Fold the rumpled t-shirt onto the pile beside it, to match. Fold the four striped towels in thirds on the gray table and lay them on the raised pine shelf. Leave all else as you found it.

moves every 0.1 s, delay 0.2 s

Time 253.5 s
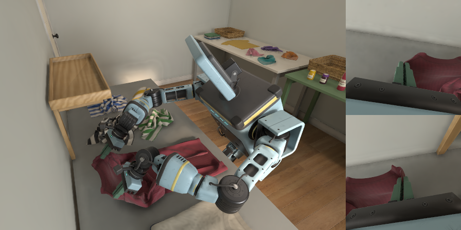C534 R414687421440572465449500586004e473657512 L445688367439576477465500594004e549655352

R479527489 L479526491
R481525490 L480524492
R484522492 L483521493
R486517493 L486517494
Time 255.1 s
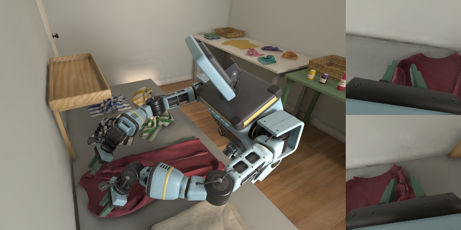C534 R405695416440572465449500586040e476660502 L435695362438575477465500594041e544657359

R519474511501500497500e494485518 L518472507501501497500
R520477512503499495500 L519475507501501495500
R522481513504499494500 L520477507502501494500
R523481513504499493503 L521477507502501493503
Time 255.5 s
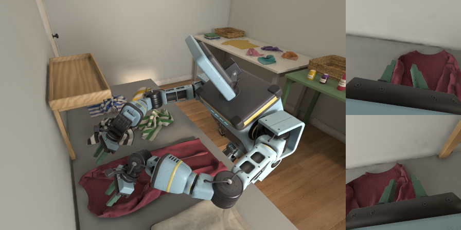C534 R413684421443574466449500586040e473655510 L443683366441578478466500594041e548652354

R525481513504499493500 L522477507502502493500
R526481514504499494500 L522478507502502493500
R527482515505499494500 L523479507502501494500
R528482516504499494500 L524479508502501494500e507485494
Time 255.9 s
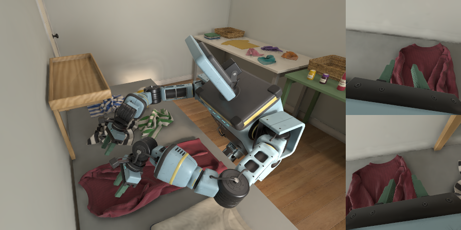C534 R424676427450581469447500585043e472651515 L452673369448584482468500595044e550647351

R531483517504498493500 L525479507502501493500
R532484518504499493504e499487511 L526479508502501493503
R533484519504499494500 L527479508502502494500
R534485519504499494500 L528479507502501494500
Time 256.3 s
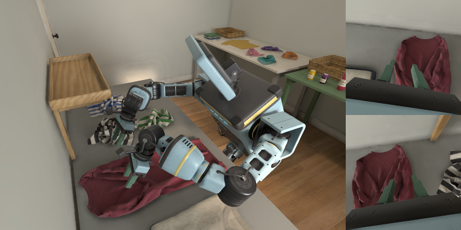C534 R437668434459587473445500584047e471646520 L463664373456588485469500595046e553641349

R536486520504499493500 L528480508502501493500
R538487521505499493500 L529481509502501493500
R539488521504499493500e501486513 L530481508502501493500
R540488521504499493503e503473518 L531482508502502494504e511482495
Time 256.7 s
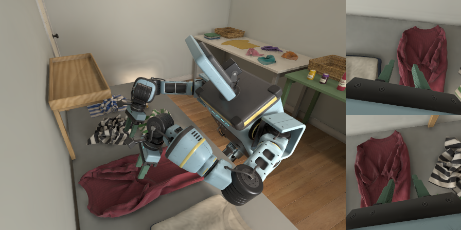C534 R453662443467592478444499583047e471643525 L475656376464593489471500596047e556636347

R541489523504499493500e505467521 L532482509501502494500e516472494
R540491522504499494500e505475517 L531483508501501494500e518472494
R526496514503499496500 L520490505e509484498
R509498505 L507497501501500498500e504494499
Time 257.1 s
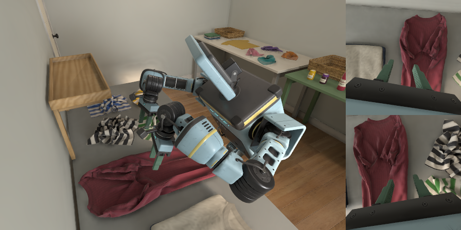C534 R470657453475595483442500582050e473632533 L489648380472595492473500596051e562627345

hold
hold
hold
hold
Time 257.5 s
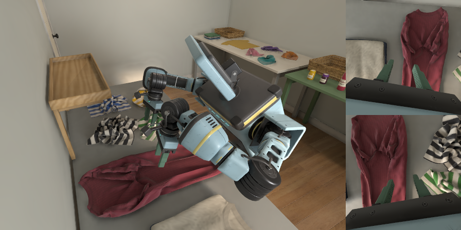C534 R472657454477596484442500581050e473631534 L491647380473596493473500596051e563625344

hold
L499500500
hold
hold
hold
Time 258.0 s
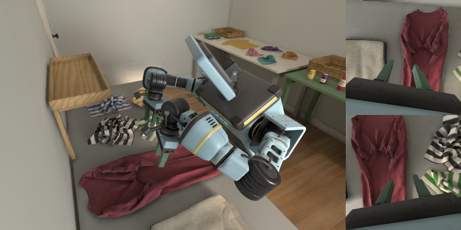C534 R472657454477596484442500581050e473631534 L491647380473596493473500596051e563625344

R501500499 L501500501
hold
R501500500
L500499500
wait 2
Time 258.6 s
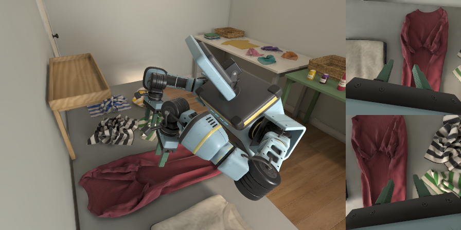C534 R473657454477596484442500581050e473631534 L491647381473596493473500596051e563625344

R491509496500501499500 L495512498500499499500
R483519493500502499500 L490524495500498499500
R479524491501503499500 L487530494501497499500
R480523490501503499500 L487528494501497499500
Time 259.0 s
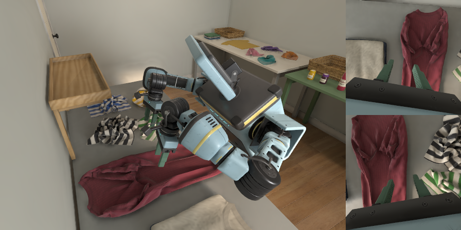C534 R470659453478596484443500582050e472633533 L490650380474596492472500596051e562628344

R480522491500503499500 L488528494500497499500
R480522491500503499497 L488528494500497499497
R480522491500503499500 L488528495501497499500
R480522491501503499500 L488528494501497499500
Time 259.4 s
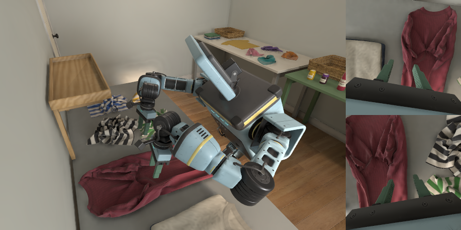C534 R461669449479597486447500585050e472639530 L484662377476597492468500595049e559634345

R480522491501503499500 L488527494500497499500e494510503
R480523491500503499500 L488528494500497499500e495508503
R480522491500503500500 L488528495500497499500e495512503
R480522492501503500500 L488528494501497499500e495513503
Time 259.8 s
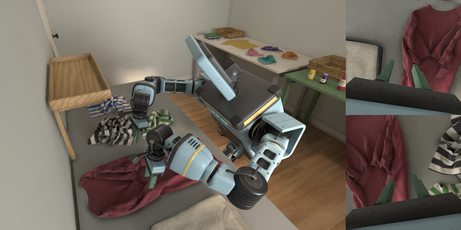C534 R453679445480597488450500587047e471643525 L479674375478597492464500593048e557639346

R479522491501503499500e500506487 L488528494501498499500
R480522491500503499500 L488527494500498499500
R480521491500503499500 L488527495500497499500
R482520492 L489525495500497499500
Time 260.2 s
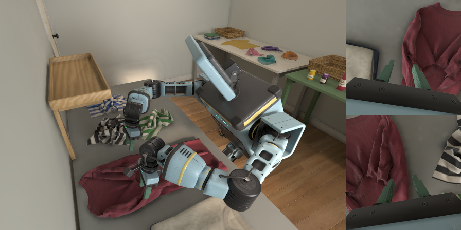C534 R444689441481598490455500589047e471647520 L474687372480598492460500592048e554644348

R488513495500501500500 L493516497500498500500
L498506499
hold
hold
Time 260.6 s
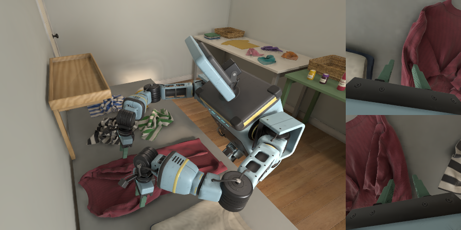C534 R437696438482598491457500590047e472649516 L470695370482598491457500590048e552648349

R498509501 L499508499
R495518502 L498517498500500500497
R494521503 L497521498
R495518502 L497519498
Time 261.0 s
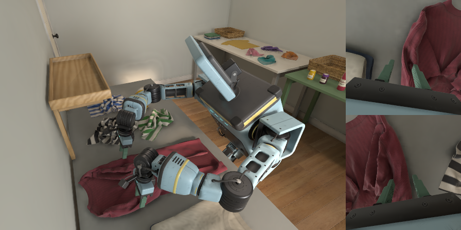C534 R437698439482598491457500590047e472651516 L470697370481598491457500590048e552650349

R497516502 L498516499
R497513501500500501500 L498513499
R497509501 L499509499
R499506500500501500487 L499506500500500500489
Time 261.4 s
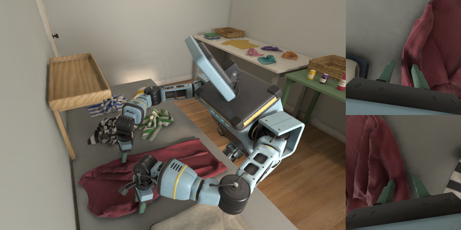C534 R435705440482598491457500590047e472655516 L469705369481598491457500590045e552653350

hold
R500503498501500500477 L499501501500500500480
R500503498 L499501501
R501503497501500500490 L499501502500500500490
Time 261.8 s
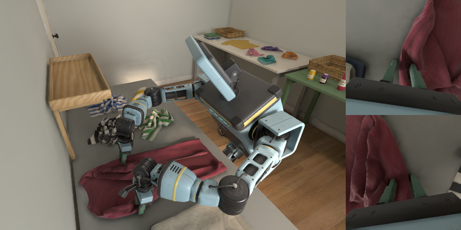C534 R435707439481598490458501591027e472656516 L468707369481598491457500590027e551654350

R502503496500500500490 L499500502
R502503496500500500493 L498500502500500500494e498496502
R502503496500500500493 L498500502500500500494
R501504498
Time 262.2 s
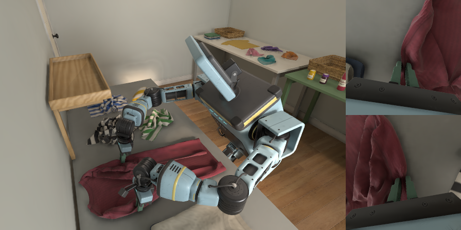C534 R435707438481598491457500590008e472655515 L468707370481598491457500590005e551654351

hold
hold
hold
hold
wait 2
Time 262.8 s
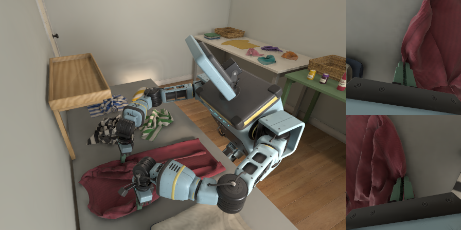C534 R435707437481598491458500591005e472655514 L468707370481598491457500590004e551653351

R502498497 L498493503
R503492495 L497486506
R503489494 L496484508
R503489494501499500500 L496487509
R504492494 L496490509
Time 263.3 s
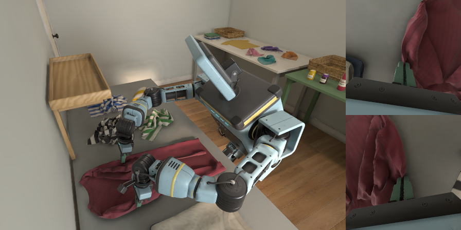C534 R436704436481598491457500590005e472654513 L467703372481598491457500590004e549651352

R503496494 L496494509
R503499493 L495499510
R504501491e501497492 L495503511
R505503490 L495505512
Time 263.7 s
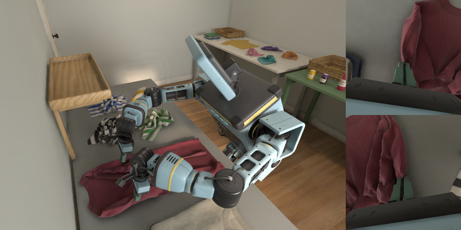C534 R438702433481598492457499590005e473653510 L465700377481598491457500590004e547650355

R504504491 L495506512
R503504493 L496506510
R502503495500500499515 L497505506500500500516
hold
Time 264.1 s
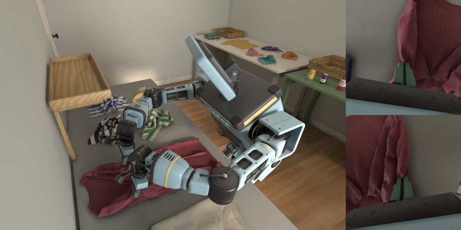C534 R439703429481598492457499590005e473653506 L463702381481598491457500590004e544652358

R501501499
L500500500
R500500499 L500500501
R502499496 L498499504
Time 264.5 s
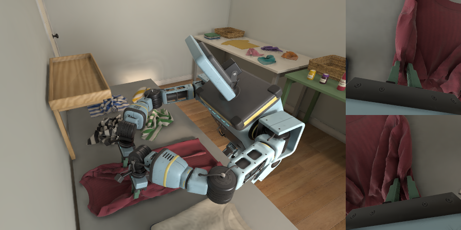C534 R440704428482598492457500590020e474653506 L462703382481598491457500590020e544652358

R504498493 L496498508
R504497491 L495497510
R504495492500500501503 L496496510500500500504
R503489498 L501490505e499491501
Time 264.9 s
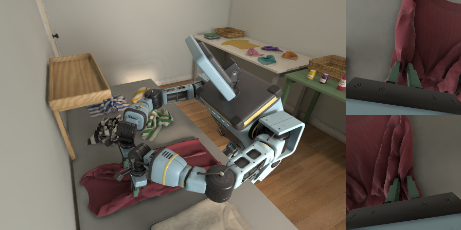C534 R441703426482598492457500590020e474653503 L461702385481598491457500590020e542652361

R503482504500500500504 L506482499500500500507
R504472510 L511473496
R507467515500500500503 L514467495500500500503
R508465517 L517465495
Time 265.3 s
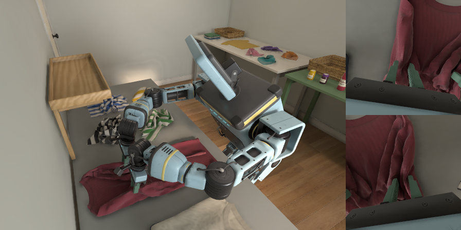C534 R443696427481598492457499590027e474649505 L463695385481598491457500590027e543647359

R509468517500500500503e497483519 L518466495500500500503
R510473516500499500500e498484518 L518471495500502500500
R511477515500498500503 L517474496500503500503
R512479515500497500500 L517476496500503500500
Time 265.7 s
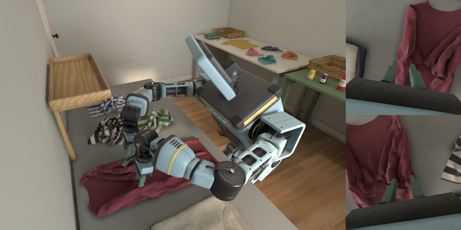C534 R447682434481598491456499590033e472642513 L470681383481598491458500591033e548641354

R513480516500496500503 L518478496500503500503
R515479516500496500500 L519477497500503500500
R516480517500497500503 L520478497500503500503
R517481517500497500500 L520479497500504501500
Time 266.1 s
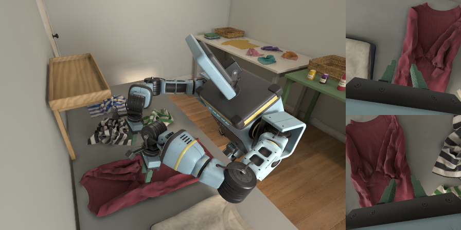C534 R453673441481598490451500587039e472639520 L478671382480598492462500593039e553637349

R519482518500497500503e500495509 L521480497500504500503e515489490
R521483518500497501500e501491519 L522480497500503500500
R522485519499497500500e501490520 L523481498500503500500
R523486520499497500500e503488521 L524482498500503501500e508497495
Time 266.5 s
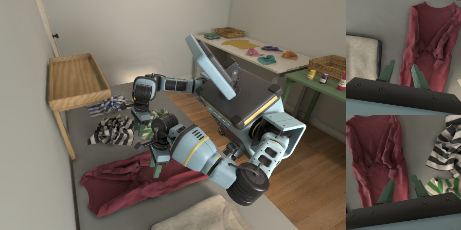C534 R461665449480597489447499585045e472636528 L487662381478597493467499594045e560633345

R524487520500496500505e505483522 L525483498499503501505e516493491
R525489520500496500500e505485521 L526485498500504500500e519489491
R525490519500497500500e504491518 L525485498500503500500e521487491
R516495513 L515492499500502500500e512493495
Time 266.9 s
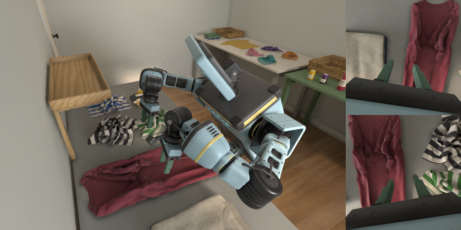C534 R471659457480597486443500582050e473630537 L498654380477597493472500596050e567630341

L505498500e505497498
hold
hold
B499500500
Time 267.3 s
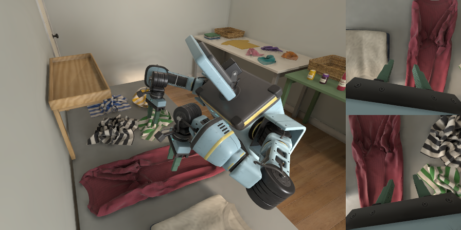C534 R475658461480597486442500581050e474629540 L502652380477597494474500596050e570628339

B493500500
B483500500
B470500500
B459500500
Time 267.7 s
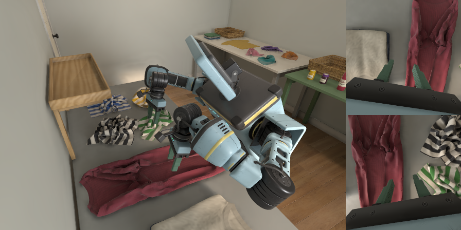C534 R477659462481597487442500581050e477629541 L504653381477597494474500596050e573628341

B449500501
B442500501
B438500500
B435500500
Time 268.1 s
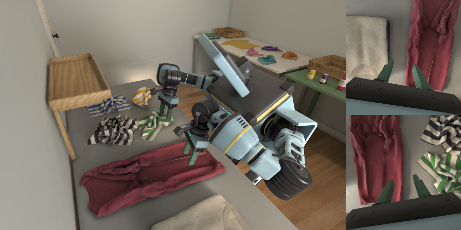C534 R496658470481597487442500581050e495629550 L524652390477597494473500596050e592628349

B435500501
B438500501
B443500500
B450500500
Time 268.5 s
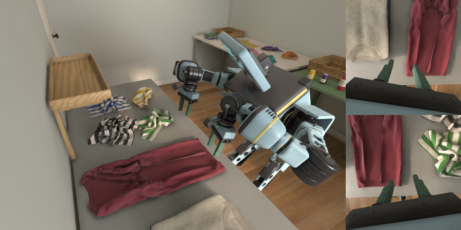C534 R522658482480597486442500581050e521629561 L549652402477597494473500596050e617628361

B460500500
B471500500
B483500500
hold
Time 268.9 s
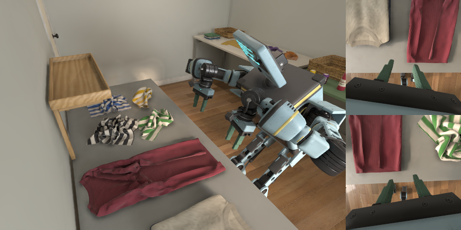C534 R539658490480597486442500581050e537629569 L566652410476597494473500596050e634628369

hold
R499506496501494499500 L498507502500506499500 B500500500
R501510494502487499500 L499512507499513498500
R503511494503484500500 L501513509498516497500
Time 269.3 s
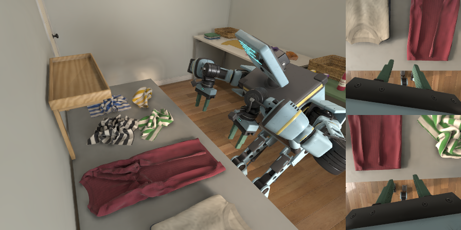C534 R539659490481597486439500579050e538630569 L566653411477597495477500597050e635628369

R502511493503485500500 L500513508499516497500
R501512493503485499500 L499514507499515497500
R502512493503485499503 L499514508499515498503
R502511493503484499500 L500513509499516498500
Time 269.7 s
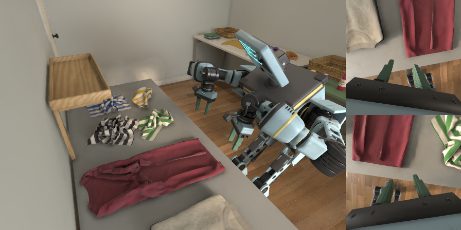C534 R540664487485598487423497563050e537633567 L567659414480598498500502600050e633632370

R502511493503484499500 L500513508499516497500
R501512493503485499500 L499514507499515497500
R502512493502485499500 L499514507499515497500
R502512494502485499500 L500513508499515498500e495503502
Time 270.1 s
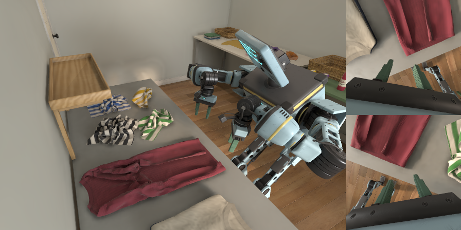C534 R541669484489599488410496543053e537636563 L567665418484599500523504597053e631635371

R502511494503485499500 L500514508498515498500
R501511494503485499500e499503493 L500514508498516497500
R501511493503485499500e499503494 L499514507499516497500
R501511493503484500500e499505492 L499513507499515497500
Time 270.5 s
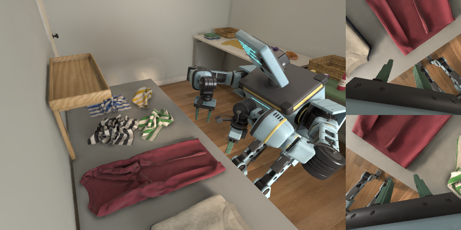C534 R542674481494599490402496522053e536639560 L566671421488599501545505589053e628637372

R502511493503484500500e499506492 L499513507499515498500
R502512494502485499500e500504492 L500514508499515498500
R502512494502485499500e500504491 L500514508499515497500
R501511494503485499500e499506490 L500513507499516497500
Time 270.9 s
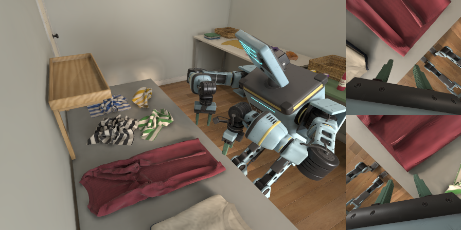C534 R543679479496600493400496498053e536641557 L566677424492600502564504577053e626639373

R501512494503485499500e499508490 L500515507499516497500
R501510493503485499500e500505490 L499512507499515498500
R502510493502485500503 L499512507498515498503
R502512494503485499500 L500514507498515498500
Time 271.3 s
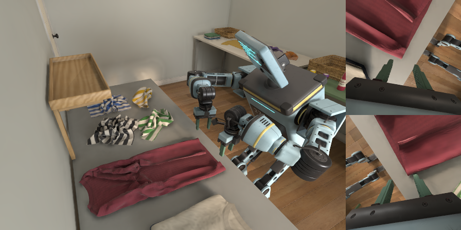C534 R543683476499600497403498476053e536643552 L566682427497600502580502559053e622642375

R501511495503486499500 L500513507499514498500
R500506496501491500500 L500508504500509498500
hold
R500500500500500500500 L500500500
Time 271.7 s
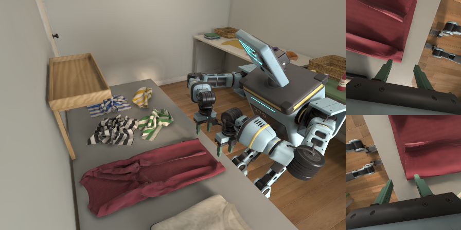C534 R544688473500600500409500458056e536645549 L565688430500600500590500543056e620645377

hold
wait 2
R499514498500500500497 L498514499500500500497
R498528495500500500496 L496528497500500500496
R497533494 L496533496
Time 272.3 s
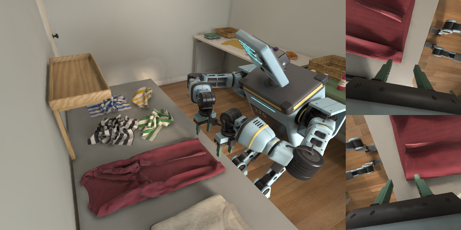C534 R543688473500600500409500458056e536646548 L565688430500600500590500543055e620646378

R497528495 L496528496
R498523497 L497523498
R499519498e500506500 L498519499
R499516499 L499516500e501504499
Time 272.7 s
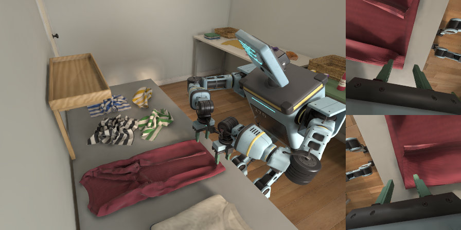C534 R542701471500600500409500458052e536653547 L564701428501600500590499543052e620653377

R500513500 L500513500
R500509500 L500509500
R500507500500500500488 L500508500500500500488
hold
